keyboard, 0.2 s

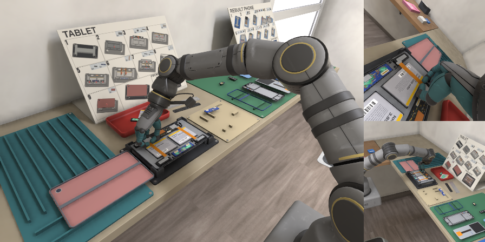R -74 431 501, 4 100 -3, -72 0 -70, 0, tips 15 30 90, 16 46 91, 5 37 56. Base. Camera 1303, 2 57 82, 100 -4 0

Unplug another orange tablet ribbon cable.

> thumb 0 -3 1 index 0 2 0
